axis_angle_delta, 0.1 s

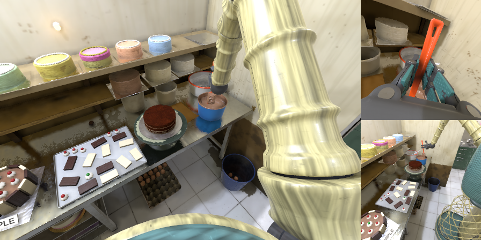R 908 -510 1165, 88 -37 -30, -39 -92 3, 18. Base. Camera 129 -27 1641, 69 -24 -69, -32 -95 0

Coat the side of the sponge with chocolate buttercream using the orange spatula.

position: -1.6 1.8 -0.4; rotation: 0.02 0.05 1.00 9.5; gripper: 0.0
